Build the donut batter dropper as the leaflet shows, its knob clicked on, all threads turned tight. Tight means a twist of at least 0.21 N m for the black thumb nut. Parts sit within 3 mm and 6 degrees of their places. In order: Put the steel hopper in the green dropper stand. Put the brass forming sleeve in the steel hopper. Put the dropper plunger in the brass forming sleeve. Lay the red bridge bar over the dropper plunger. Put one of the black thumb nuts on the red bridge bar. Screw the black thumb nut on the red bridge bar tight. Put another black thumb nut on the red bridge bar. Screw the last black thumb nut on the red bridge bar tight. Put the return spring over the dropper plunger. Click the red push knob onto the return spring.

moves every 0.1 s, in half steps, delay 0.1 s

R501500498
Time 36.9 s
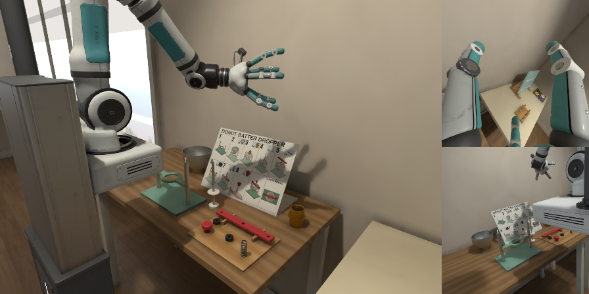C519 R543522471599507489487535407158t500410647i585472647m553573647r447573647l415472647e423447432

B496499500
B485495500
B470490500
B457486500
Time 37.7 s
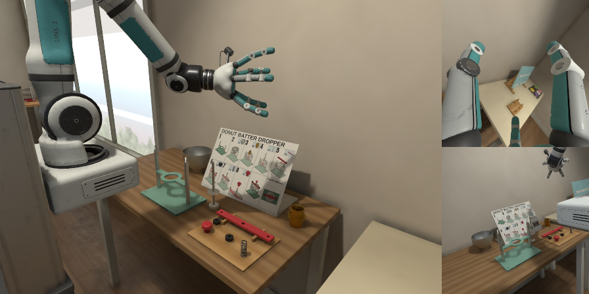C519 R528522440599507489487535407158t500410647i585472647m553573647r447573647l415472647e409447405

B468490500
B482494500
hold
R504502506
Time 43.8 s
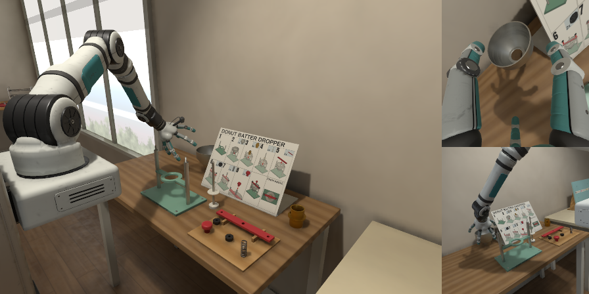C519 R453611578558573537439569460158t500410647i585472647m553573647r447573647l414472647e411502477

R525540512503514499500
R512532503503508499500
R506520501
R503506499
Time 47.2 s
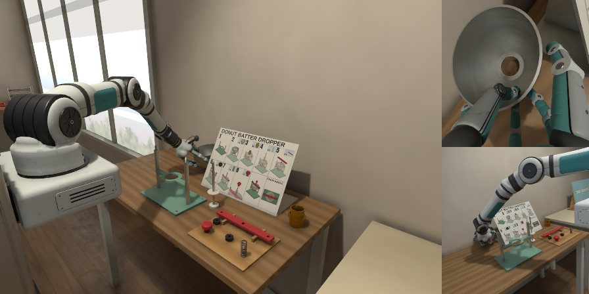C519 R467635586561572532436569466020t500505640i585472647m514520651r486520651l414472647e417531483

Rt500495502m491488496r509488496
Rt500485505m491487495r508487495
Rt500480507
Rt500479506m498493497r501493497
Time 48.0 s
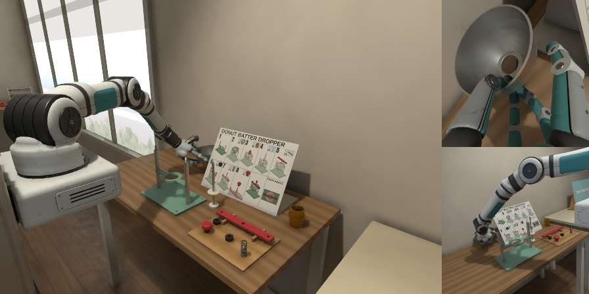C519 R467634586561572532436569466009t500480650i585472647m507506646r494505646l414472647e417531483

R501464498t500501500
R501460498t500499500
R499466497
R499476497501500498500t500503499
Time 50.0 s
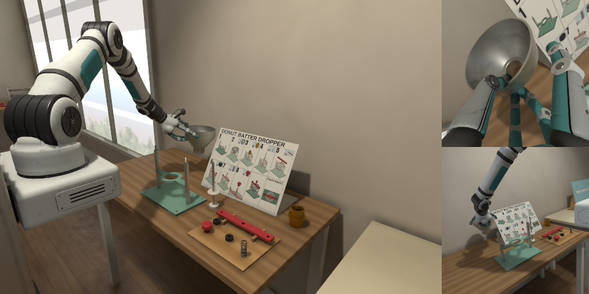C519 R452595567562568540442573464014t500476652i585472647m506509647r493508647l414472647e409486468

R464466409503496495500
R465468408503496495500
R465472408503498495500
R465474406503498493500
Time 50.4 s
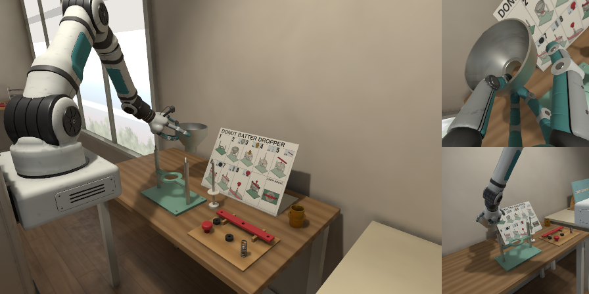C519 R445590550562566542445575464014t500476652i585472647m506509647r493508647l414472647e404472456

R465476406503496493500
R465476406503496495500
R465478406503496495500
R464484405503496495500
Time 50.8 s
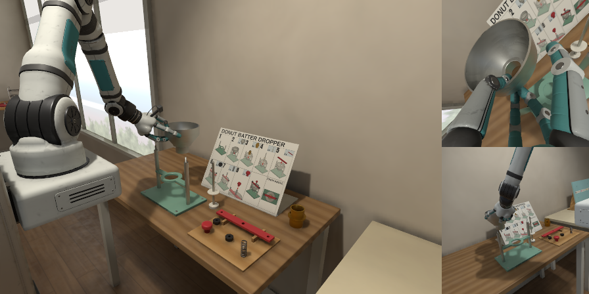C519 R437585530563563546449578463014t500476652i585472647m506509647r493508647l414472647e401462443

R464494405504496495500
R466504410
R476522431502498496500
R484542455
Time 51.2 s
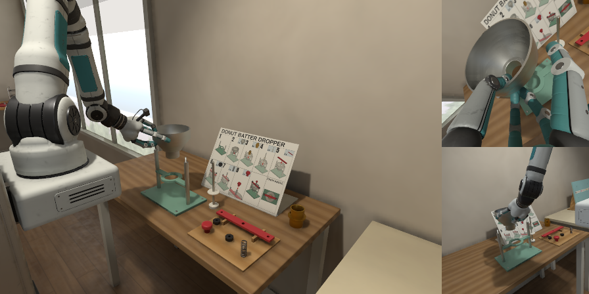C519 R430587512562561549451579463014t500476652i585472647m506509647r493508647l414472647e397458436

R493558477
R497564492
R501552498
R501534498
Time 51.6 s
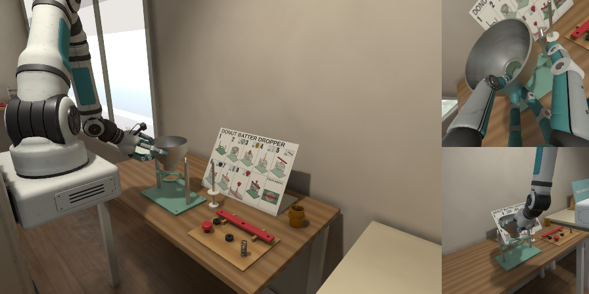C519 R429600510563561549452579463015t500476652i585472647m506509647r493509647l414472647e395465447

R500516496
hold
hold
hold
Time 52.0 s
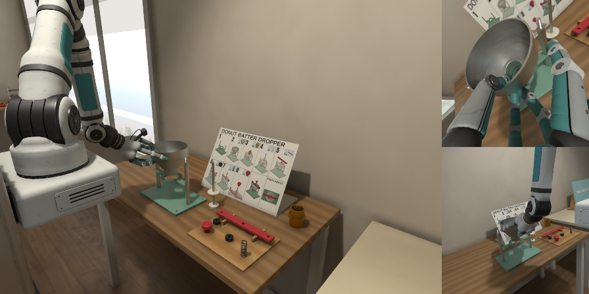C519 R429602509563561549451579463015t500476652i585472647m506509647r493508647l414472647e394467449

R499506497
R499516497
R499518497
R499514497
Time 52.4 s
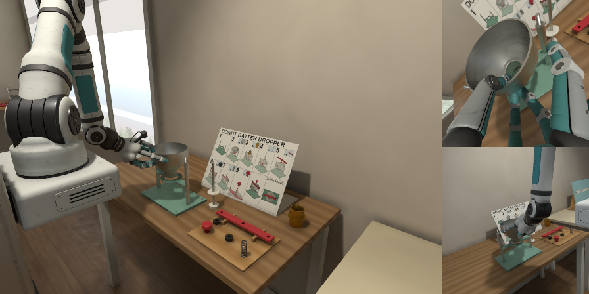C519 R428606509563561548451579463015t500476652i585472647m506509647r493509647l414472647e394469452

R502512496
R502516496
R501522498
R501526498
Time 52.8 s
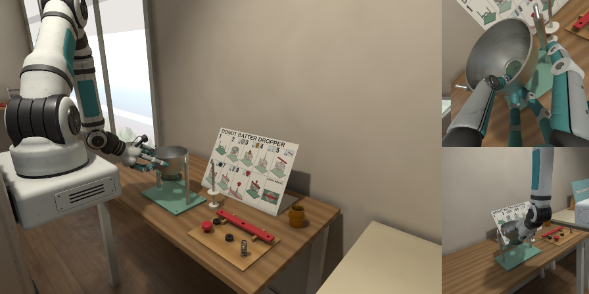C519 R429610509563561548451579463015t500476652i585472647m506509647r493508647l414472647e393473456

R501524498
R499520497
R500510496
R500502496
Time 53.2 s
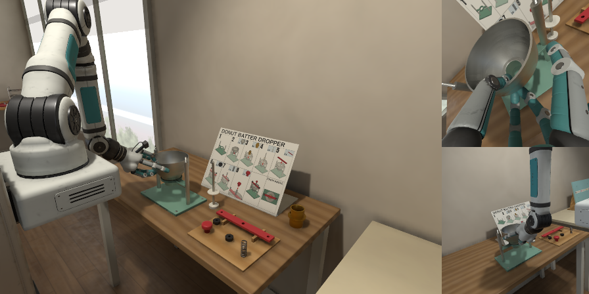C519 R429615510563561549452579463014t500476652i585472647m506509647r493508647l414472647e393477460

hold
hold
Rt500492500m505508501r495508501
Rt500488497
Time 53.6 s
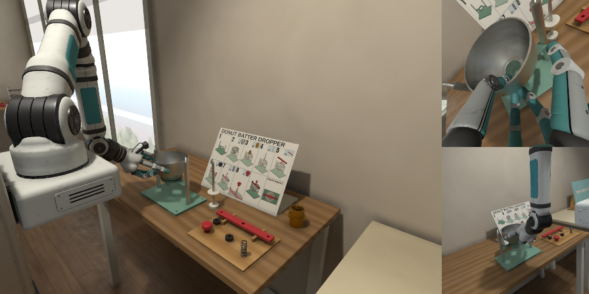C519 R429615510563561549452579463017t500475652i585472647m507509647r493509647l414472647e393477460

Rt500488497m505508500r494508500
Rt500488496m506507500r494508500
R501500498m506507500r495508500
Rt500498499m506507499r495508499
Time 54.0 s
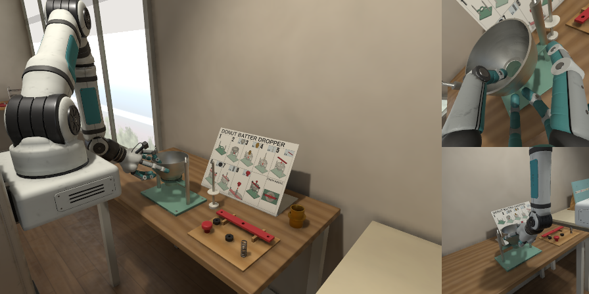C519 R429615510563560549452580463043t500460647i585472647m514519647r486519647l414472647e392477460

Rt500503500m505508499r495508499
Rt500504500m506509499r494509500
Rm506509500r494508500
Rt500501499m504506500
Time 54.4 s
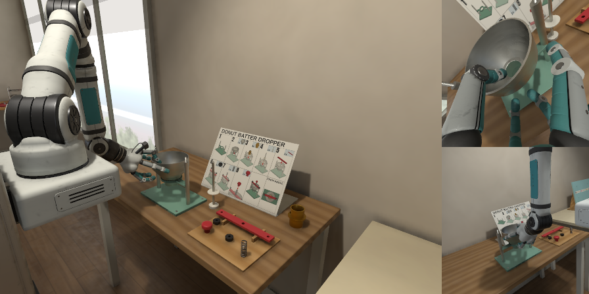C519 R429615510563560549452580463056t500463647i585472647m521528646r479529647l414472647e392477460

hold
hold
R495470493t500495500i498501500m502503500r498503500l502501500
R490440489i495502500l505502500
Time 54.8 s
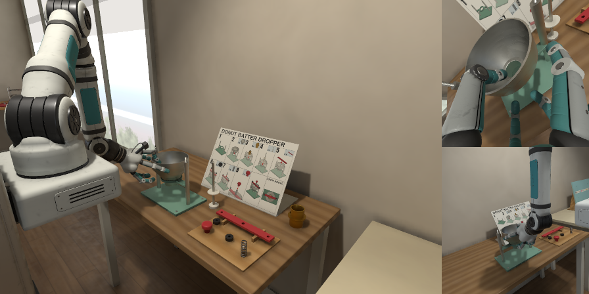C519 R428613509563560549452580463062t500462646i585472647m523532646r477532646l415472647e392475459

R490418489i492502500m502502500l508502500
R498408490499502502500i491503500l509503500
R518404482498506504500i491503500l509503500
R540410468499514506500i490503500l510503500
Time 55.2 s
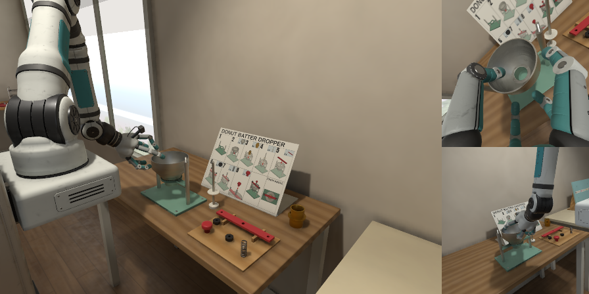C519 R430592506563562546449578464068t500458647i573476647m525534647r476534646l427476647e396460440

R567436452499526511500i490503500l510503500
R589468439501534516500i490503500l510503500
R601496433500540522500i490504500l510503500
R604512432501546525500i490504500l510504500
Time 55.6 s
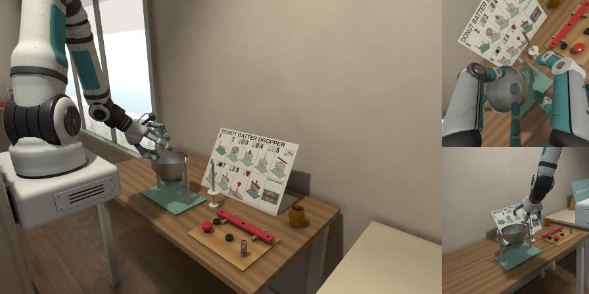C519 R449587492564571530431570481068t500458647i560480647m525534647r476534646l439480647e405453425

R606522436501548525500i490504500l510504500
R609528439503548526500i489503500l511504500
R611528445505548527500i489503500l511503500
R615528451505546527500i489503500l511503500
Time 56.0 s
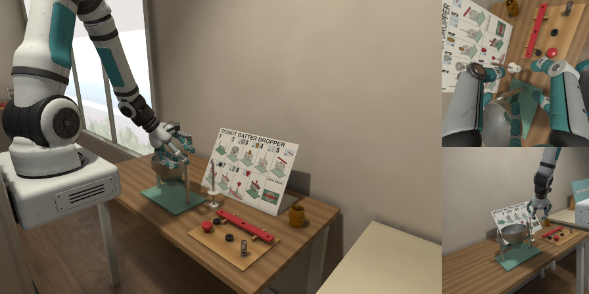C519 R470592481556582512417556507068t500458647i550484647m525534647r476534646l450484647e415453425

R617526459506544525500t500503499i496501499m497497499r502497499l504501499
R618524466507542523500t500512496i486505496m490487495r510487495l514505496
R615522473505540522500t500499500i498501500m500501500r499501500l502501500
R611520478506536520500t500498501i498501500m501501501r499501501l502501500
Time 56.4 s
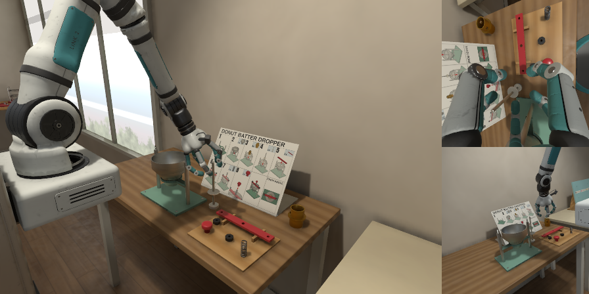C519 R495598473542591500415539536052t500465644i538488645m519527644r481527644l462488645e431458428

R609520481507532521500t500493502i502499501m505507502r495507502l498499501
R612520485507532521500i500500501m503504501r497504501l500500501
R615520491507532521500
R616520494507530521500
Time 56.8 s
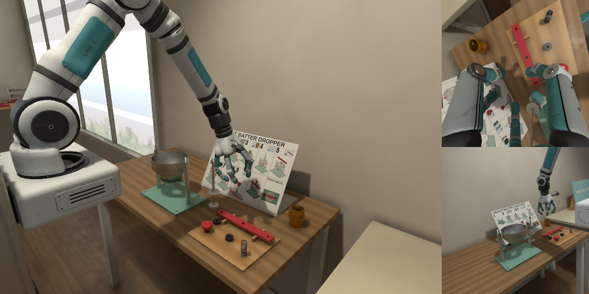C519 R520604470525597496422523558067t500458646i540487647m524534646r476534646l460487647e449468430

R610520493507528519500
R603520494507526517500
R597520498506522516500
R590522497505520513500
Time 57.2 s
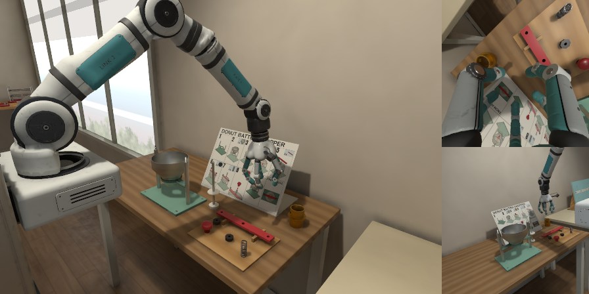C519 R543609469510599497433509573068t500458646i540487647m524534646r475534646l460487647e466484431

R583524498506516512500
R579524498505514509500
R572528497504512506500
R566534496502510505500
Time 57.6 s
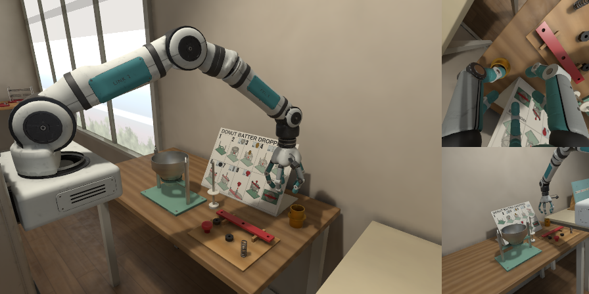C519 R562616469501600500442501581068t500458646i540487647m524534646r475534646l460487647e478503430

R552536498501506503500
R538536499500504500500
R521528499501502498500
R507518499
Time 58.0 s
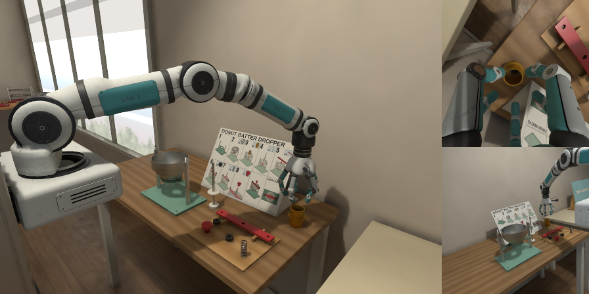C519 R569624469499600500444500583068t500458646i540487647m524534646r475534646l460487647e483520430

R500506500
hold
hold
hold
hold
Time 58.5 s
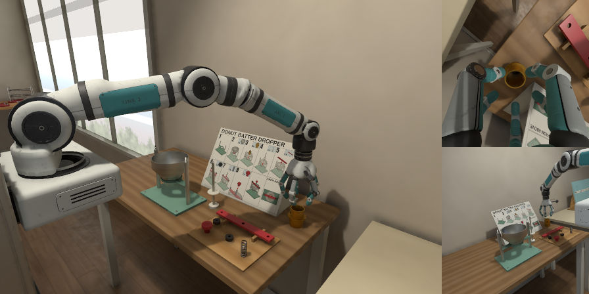C519 R569624469500600500444500583068t500458646i540487647m524534646r475534646l460487647e483521431

R497498501
hold
R496498500
hold
hold
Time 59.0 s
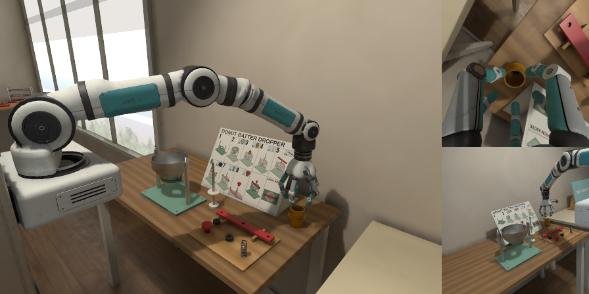C519 R569624469500600500444500583068t500458646i540487647m524534646r475534646l460487647e483521431

hold
R497516501
R498534504
R498544504500502500500
R497540501
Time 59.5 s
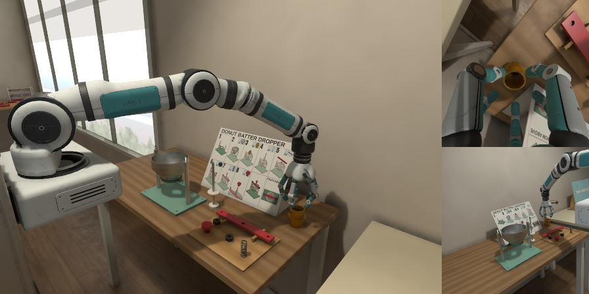C519 R569629470500600500444500583068t500458646i540487647m524534646r475534646l460487647e484527431

R498532499
R498524499
R498512499
hold
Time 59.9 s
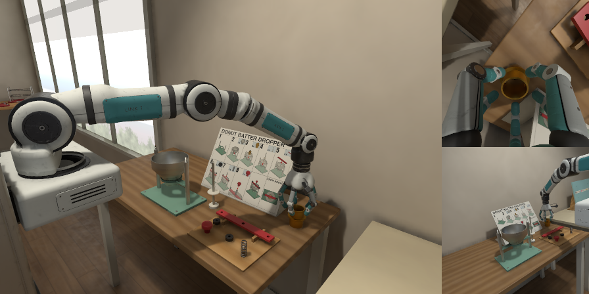C519 R569637470500600500444500583068t500458646i540487647m524534646r475534646l460487647e484532432

hold
hold
Rt500501500i498501500m499499500r501499500l502501500
Rt500505500i495502500m497496500r503496500l505502500
Ri495502500l505502500
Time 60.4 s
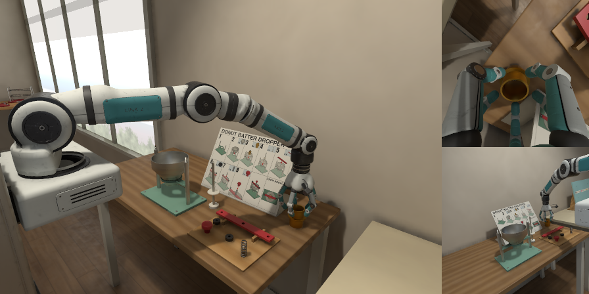C519 R569636470500600500444500583063t500461646i537488647m523532646r477532646l463488647e484532432

Rt500505500i495502500m498496500r503496500l505501500
Rt500505500i494501500m498496500r503496500l505501500
Rt500504500i494501500m497496500r503496500l505501500
Rt500504500i494501500m497496500r503496500l505502500
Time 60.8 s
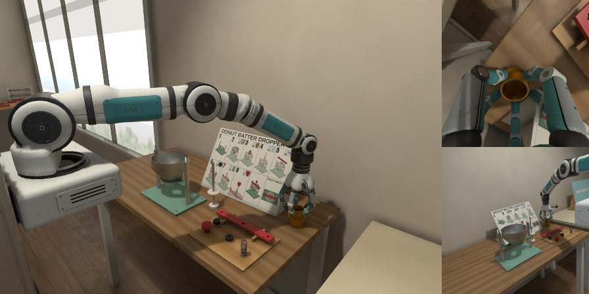C519 R569636470500600500444500583052t500466647i531490647m520527646r480527646l468489647e484531432

Rt500499500i495502500m497496500r503496500l505502500
R496498498t500499500i499501499m497496500r503496500l501500499
Rm497496500r499500500
Rt500506498i491503496m496495497r504495497l509503496
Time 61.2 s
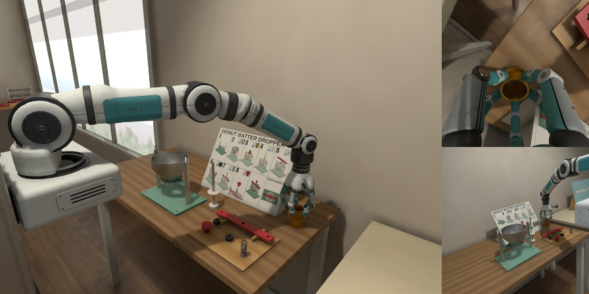C519 R569636470500600500444500583049t500465647i531490647m518525647r481525647l468489647e484531432

Rt500514495i480507491m490486492r511485492l521507491
Rt500521491i471510485m484478485r517477486l530510485
Rt500521490i470510483m483477484r517476484l531510483
R498494499l531510483
R498478499t500519491
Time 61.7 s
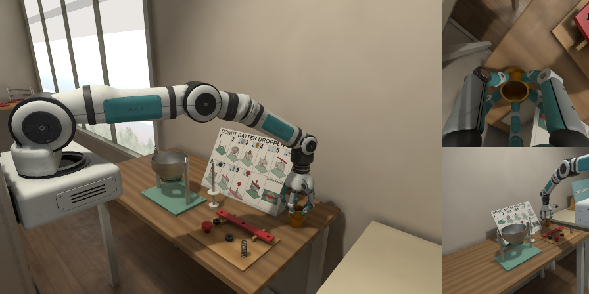C519 R569636470500600500444500583044t500469646i528491646m517524646r483525646l470490646e484531432

R498462499
R498458499
R498464499
R498478499
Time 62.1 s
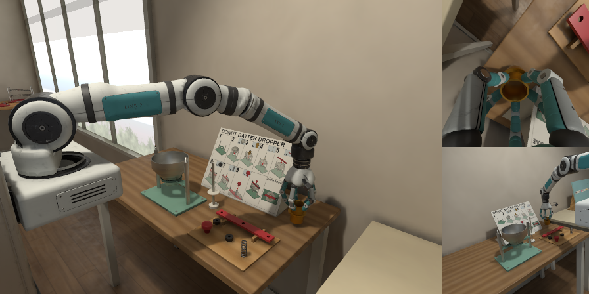C519 R569630470500600500444500583044t500469646i528491646m517524646r483525646l470490646e484525431

hold
hold
R492460503
R484424510500502500500l530511483
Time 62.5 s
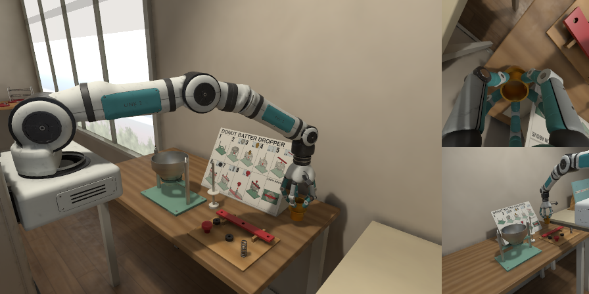C519 R569628470500600500445500583044t500469646i528491646m517524646r483525646l470490646e483522431

R466400526500506500500
R445404540500510500500
R428414557500514500500
R417430567500518500500
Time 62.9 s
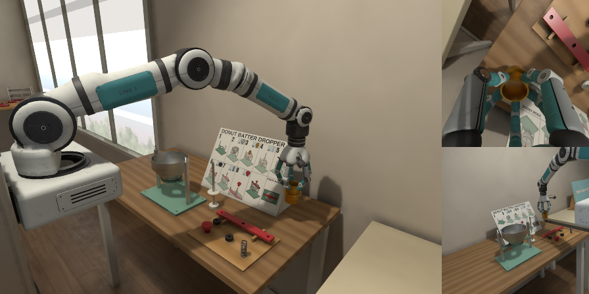C519 R560609477500600500449500586044t500469646i528491646m517524646r483525646l470490646e476503434

R410444572499520502500
R406454575501520503500
R402462570502522501500
R397464566500522500500
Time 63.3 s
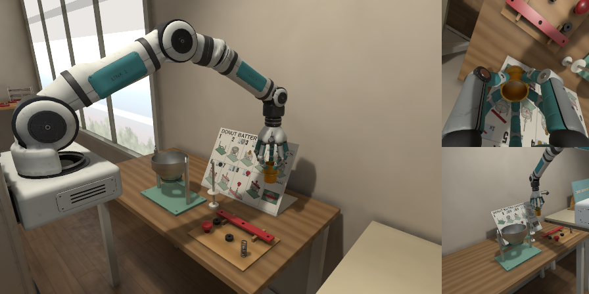C519 R541598493500600500463500593044t500469646i528491646m517524646r483525646l470490646e464489440

R394466560499520502500
R392466554499520502500
R389466546500520500500
R385466540502520501500m484477485l530512483
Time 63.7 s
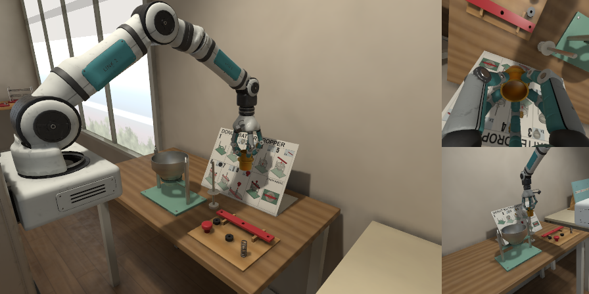C519 R514591508500600500480501598044t500469646i528491646m517524646r483525646l470490646e451479443

R383468535501520503500
R381470530499518502500
R381470525500518500500
R380470520502518501500
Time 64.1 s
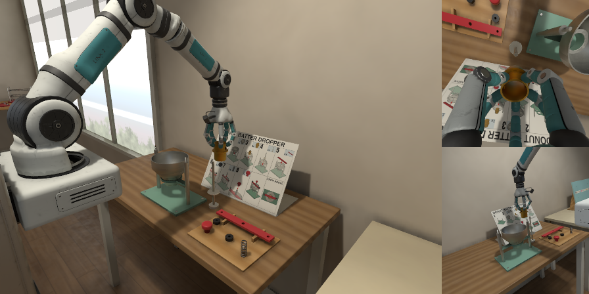C519 R488585515501600500495500600044t500469646i528491646m517524646r483525646l470491646e437470443

R379474515501518503500
R379482515499516502500
R379496517499512502500
R383514517
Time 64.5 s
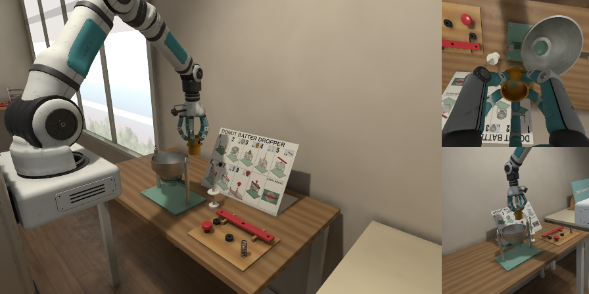C519 R464581519500600500506500600044t500469646i528491646m517524646r483525646l470491646e425464441

R401542512m483478485r515475484
R427566509
R459578502
R485574499
